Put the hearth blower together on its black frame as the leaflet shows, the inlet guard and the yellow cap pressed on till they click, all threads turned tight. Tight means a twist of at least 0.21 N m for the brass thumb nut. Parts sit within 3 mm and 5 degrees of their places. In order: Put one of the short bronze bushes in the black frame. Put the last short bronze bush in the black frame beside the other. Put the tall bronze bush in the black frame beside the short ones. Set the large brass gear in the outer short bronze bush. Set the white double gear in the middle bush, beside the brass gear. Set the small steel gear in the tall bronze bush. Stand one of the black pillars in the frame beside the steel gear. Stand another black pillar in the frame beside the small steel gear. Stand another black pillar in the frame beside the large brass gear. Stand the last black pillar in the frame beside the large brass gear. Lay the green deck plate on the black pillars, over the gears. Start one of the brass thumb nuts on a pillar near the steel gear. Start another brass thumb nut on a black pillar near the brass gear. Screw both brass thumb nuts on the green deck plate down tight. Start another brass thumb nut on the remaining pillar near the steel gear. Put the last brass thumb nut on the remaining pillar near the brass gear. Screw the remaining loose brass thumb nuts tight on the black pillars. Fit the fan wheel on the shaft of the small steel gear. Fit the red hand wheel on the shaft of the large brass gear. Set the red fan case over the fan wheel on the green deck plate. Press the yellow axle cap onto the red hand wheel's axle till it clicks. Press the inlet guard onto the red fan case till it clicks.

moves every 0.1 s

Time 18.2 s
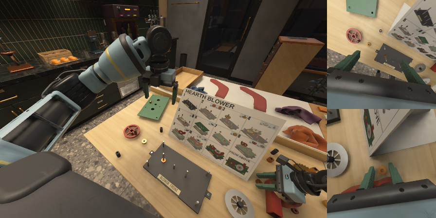C542 R602640288462588527559500581038e634570199 L495571343500600500593500464110e429548323

hold
hold
R500500500500500500462
hold
hold
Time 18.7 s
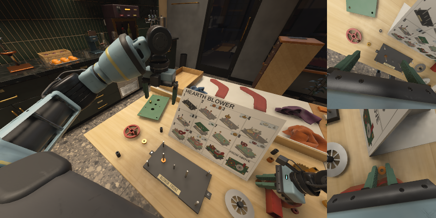C542 R602640288462588528559500581021e634570199 L495571343500600500593500464110e429548323

hold
hold
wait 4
R501500499
hold
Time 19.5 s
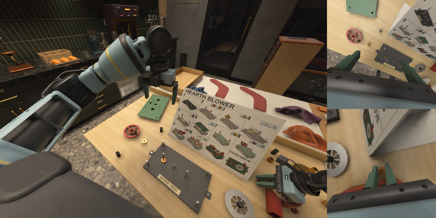C542 R602640288462588528559500581020e634570199 L495571343500600500593500464110e429548323

hold
hold
R500491498500501500500
R500480493500502500500
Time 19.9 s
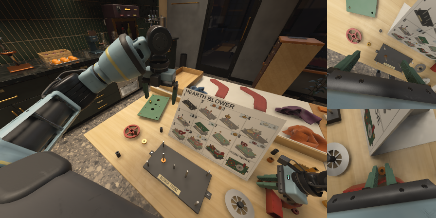C542 R602637287463589528560500580020e634569198 L495571343500600500593500464110e429548323

R501468483500504500500
R500462474500505501500
R492460473500507501500
R481462478500510500500
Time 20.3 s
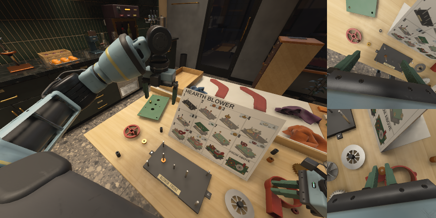C542 R600621277465588532567500574020e636560187 L495571343500600500593500464110e429548323

R467474491500511500500
R455487505500511501500
R449496514500511501500e500514530
R449499516500511500500e498518539
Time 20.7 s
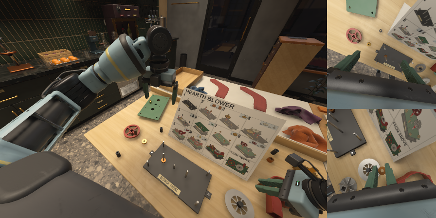C542 R581616279471588537578500562020e636561190 L495571343500600500593500464110e429548323

R449500517500511500500e494523545
R448501516500511501500e490526549
R449500516500511501500
R449501517500511500500
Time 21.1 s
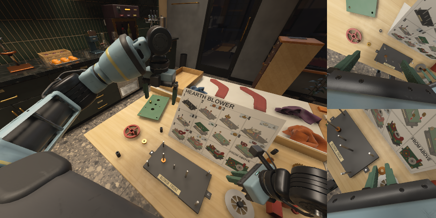C542 R559616286477588541587500549020e632571211 L495571343500600500593500464110e429548323

R449500517500511500500
R449501516500511500500
R450500515500510500500e461520554
R449500516500510500500e456516552
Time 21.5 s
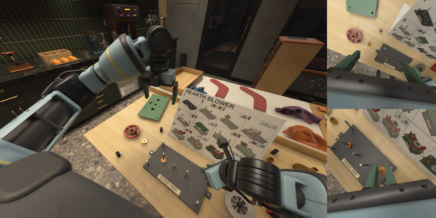C542 R537617293484589544594500535020e617582235 L495571343500600500593500464110e429548323

R449500516500511500500e452514548
R450501516500511500500e449513543
R452505515501510500500e449512535
R457510513501509500500e453511526
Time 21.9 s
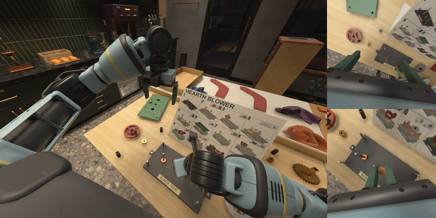C542 R519618299490589545598500521020e596588254 L495571343500600500593500464110e429548323

R472515508500506500500
R488518503
R498513501
hold
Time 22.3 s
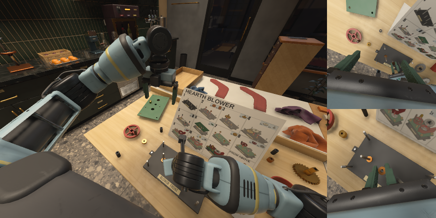C542 R511624301493589546599500516020e587591257 L495571343500600500593500464110e429548323

hold
hold
R500504501
R499507502
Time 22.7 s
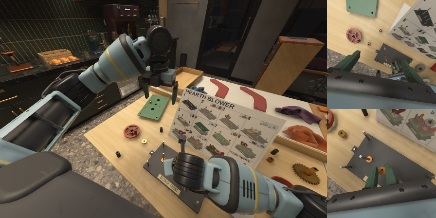C542 R511625302493589546599500516020e588592256 L495571343500600500593500464110e429548323

R499509502
R499508501500500501500
R500511500
R501514500
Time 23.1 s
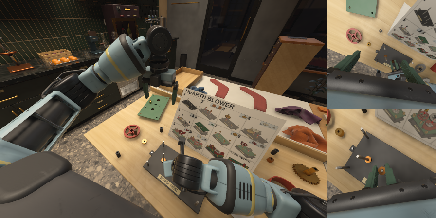C542 R511628302492589546599500516020e588593255 L495571343500600500593500464110e429548323

R500517500
R500519500
R500515499
R500509499
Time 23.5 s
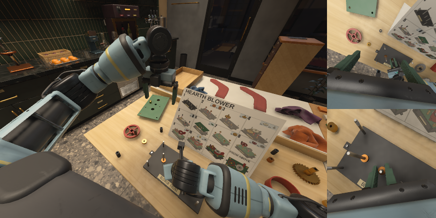C542 R511636302492588546599501516020e588596253 L495571343500600500593500464110e429548323

R500504500
hold
hold
R500500500500500500519
hold
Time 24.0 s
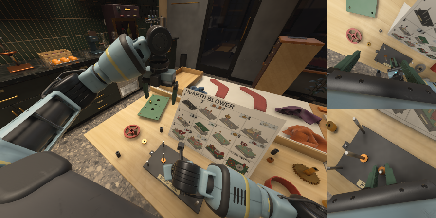C542 R511637302492588546599501516023e588597252 L495571343500600500593500464110e429548323

hold
hold
hold
hold
R500490500
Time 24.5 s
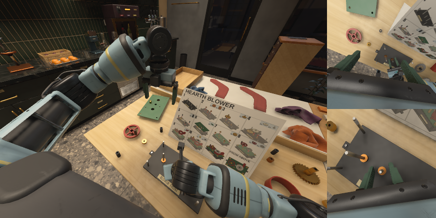C542 R511637302492589546599500516039e588597252 L495571343500600500593500464110e429548323

R501478499
R506464498499500500500
R515458495498500499500
R529464491497500499500
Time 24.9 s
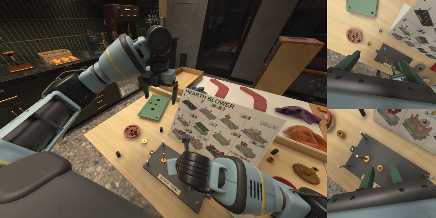C542 R515621300492589545599500516039e590591255 L495571343500600500593500464110e429548323

R542477486496501499500e535483487
R550489484495501499500
R553496483495500499500
R553500482494500499500
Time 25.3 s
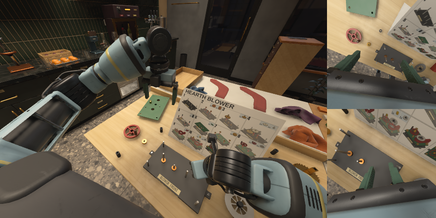C542 R536617294494592538599500516039e607586246 L495571343500600500593500464110e429548323

R552501482494500499500
R552501483495500499500
R552500483495500499500
R553500482495500499500
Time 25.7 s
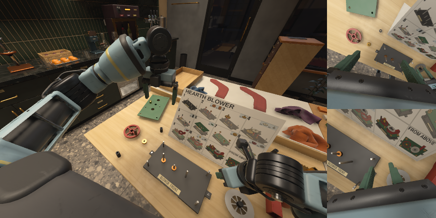C542 R559617286495595531599500516039e622580228 L495571343500600500593500464110e429548323

R552500482495500499500e527478456
R552500483495500499500e523476456
R553500483495501499500
R552500483495501499500
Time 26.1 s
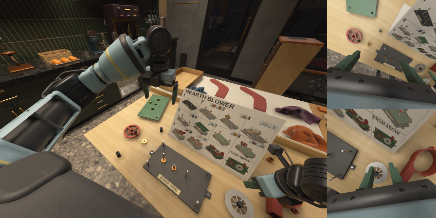C542 R581617278496597524599500515039e632571209 L495571343500600500593500464110e429548323

R552501483494500499500
R553501487494500499500
R553503495494500499500
R548507511494500499500
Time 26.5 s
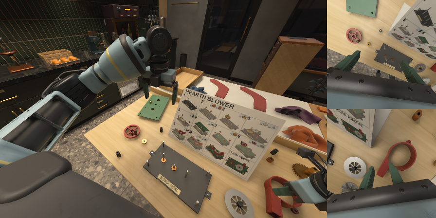C542 R604618275497599516599500515039e636564195 L495571343500600500593500464110e429548323

R541511526495500499500
R535513537495500499500
R531514542495500499500e492511542
R529515544495501498500e490509546
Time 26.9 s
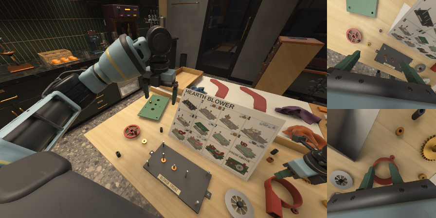C542 R619624290498600508599501515039e634568207 L495571343500600500593500464110e429548323

R528515544495501498500
R527515543495500498500
R526513540496500498500
R519513530497500499500
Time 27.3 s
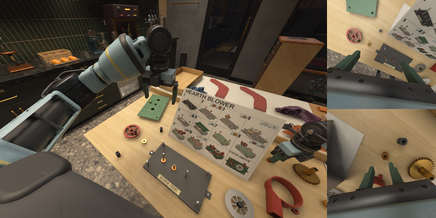C542 R630630307499600501599501515039e627570228 L495571343500600500593500464110e429548323

R512511519498500499500
R505507510
hold
hold
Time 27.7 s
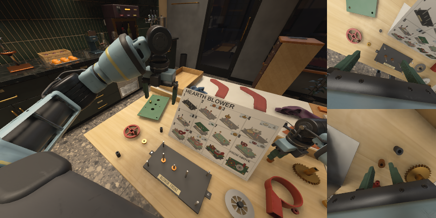C542 R632632311499600500599501515039e623571235 L495571343500600500593500464110e429548323

hold
R500509499
R500518499
R500521499
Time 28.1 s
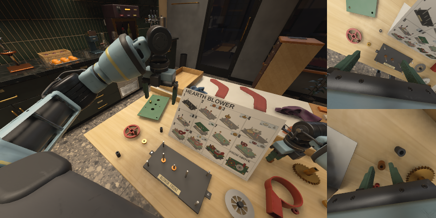C542 R632637311500600500599500515039e622572235 L495571343500600500593500464110e429548323

R500517500
R500510500
hold
hold
R501500500501500499462
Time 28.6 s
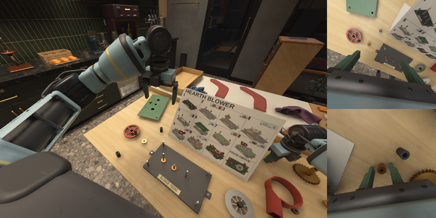C542 R632640311500600500599500515039e621574235 L495571343500600500593500464110e429548323

hold
R500500500500500500500
hold
hold
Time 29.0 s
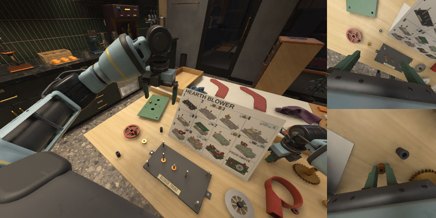C542 R632640311500600500599500515021e622574235 L495571343500600500593500464110e429548323

R500500500
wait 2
R499490498
R496478494
R491466486
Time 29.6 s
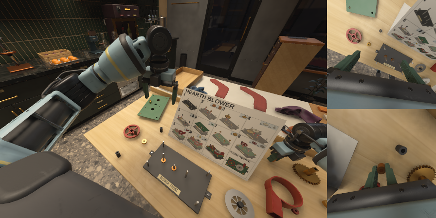C542 R631634309500600501599499515021e623572233 L495571343500600500593500464110e429548323

R486460477
R484456473
R482455472
R480455472
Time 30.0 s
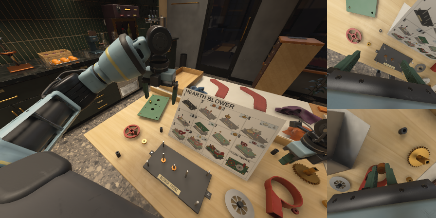C542 R624616297501600501599499515021e630566222 L495571343500600500593500464110e429548323

R476458474
R466466477
R457475483
R450489490
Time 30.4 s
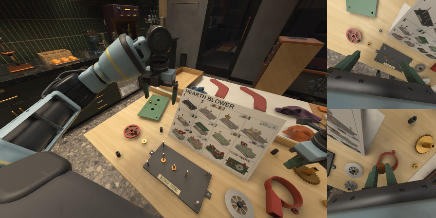C542 R609602289501600501599499515021e633562216 L495571343500600500593500464110e429548323

R445500497
R443507500e491507523
R444509502
R445510502
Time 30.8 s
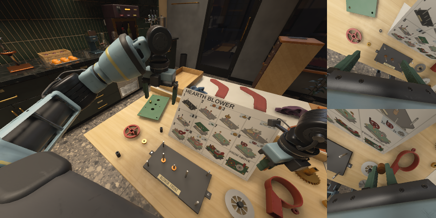C542 R585605289501600500599499515021e629565225 L495571343500600500593500464110e429548323

R445511502e484506530
R445510502e483501531
R445509503e479504533
R445510502500499501500e475510533
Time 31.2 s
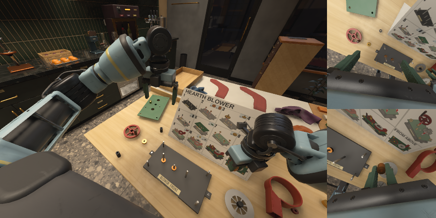C542 R564610290501600500599499515021e621568239 L495571343500600500593500464110e429548323

R445510502e473504534
R445510502e471498534
R446509503501500500500e467501533
R446509502e463507531
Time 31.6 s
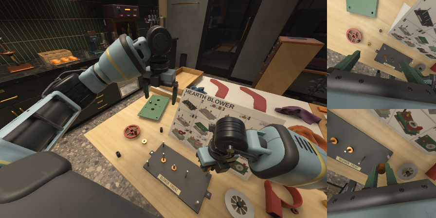C542 R538614291500600501599499516021e608569254 L495571343500600500593500464110e429548323

R449510502
R462509501
R475508501
R488504501
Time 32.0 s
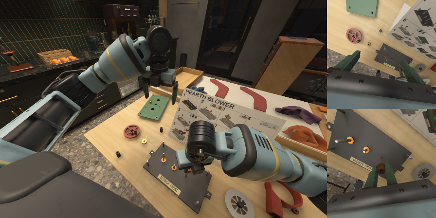C542 R523618291500600501599500516021e595572263 L495571343500600500593500464110e429548323

R497501500
hold
hold
R500504500
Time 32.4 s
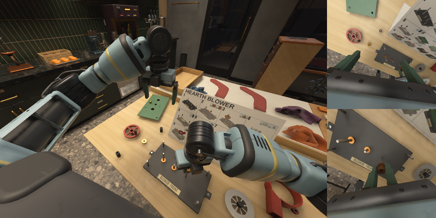C542 R523618291500600501599500516021e594572263 L495571343500600500593500464110e429548323

R501509500
R501511500499500500500
R500512500
R500519500
